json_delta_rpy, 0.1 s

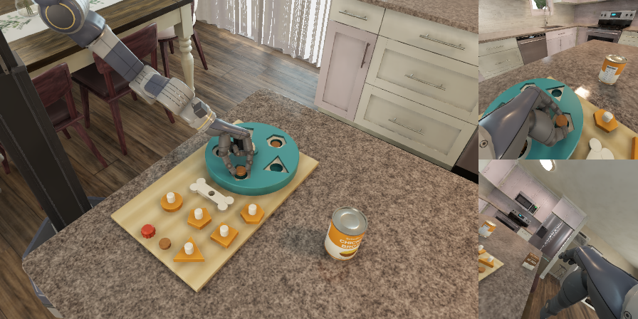R 484 -101 238, 65 17 -74, 72 19 67, 96, tips 15 -12 123, 21 106 124, 4 106 125, -13 107 122, -28 104 102. L 573 385 61, 55 -15 -82, -26 -97 0, 14, tips 15 -24 124, 15 -62 126, 6 -44 67, -10 -42 59, -22 -41 54. Base. Camera 1063 -6 720, -55 43 -71, 62 79 0

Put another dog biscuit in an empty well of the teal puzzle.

{"left": {"position": {"x": 0.3, "y": -0.5, "z": 1.0}, "grip": 0.17, "thumb": {"thumb_x": 0.2, "thumb_y": 1.3, "thumb_z": 0.0}, "index": {"index_x": -0.2, "index_y": -1.3, "index_z": 0.1}}}
